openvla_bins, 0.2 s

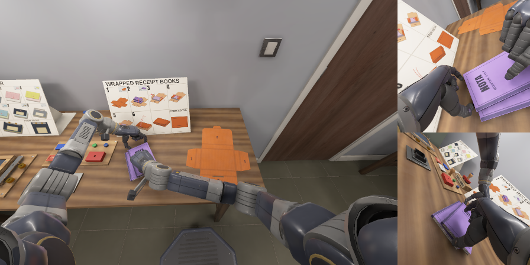R -265 153 668, -23 35 91, -73 -68 8, 53, tips 15 0 125, 15 93 125, 6 43 74, -10 40 66, -21 38 60. L -326 65 768, 9 74 66, -85 40 -33, 45, tips 14 -6 121, 15 -88 122, 6 -44 75, -10 -40 66, -21 -40 59. Base. Head -4 50. Camera 651, 0 -64 -77

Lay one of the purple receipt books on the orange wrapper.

127 126 129 128 128 128 141 128 128 128 128 128 128 128 128 128 128 128 128 128 128 128 130 130 126 128 128 128 120 128 128 128 128 128 128 128 128 128 128 128 128 128 128 128 128 128 128 128 128
